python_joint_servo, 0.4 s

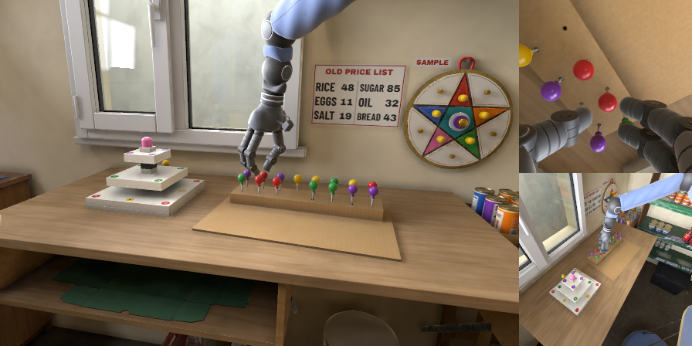R joints 111 51 -123 104 -59 8 4, 786 -337 970, 12 16 -98, -75 66 1, 27, tips 0 -25 176, 15 24 178, -15 25 178. Torso joints 741. Base. Camera -104 -498 1196, 95 18 -26, 19 -98 2
arm.servo_j([1.933, 0.899, -2.154, 1.823, -1.023, 0.141, 0.067])
arm.gripper.move(0.027)
arm.move_thumb(0.000, -0.025, 0.176)
arm.move_index(0.015, 0.024, 0.178)
arm.move_middle(-0.015, 0.025, 0.178)
torso.move(0.741)
base.move(0.000, 0.000, 0.000)

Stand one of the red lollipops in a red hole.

arm.servo_j([1.914, 0.899, -2.156, 1.818, -1.011, 0.128, 0.063])
arm.move_index(0.015, 0.025, 0.178)
arm.move_middle(-0.015, 0.024, 0.178)
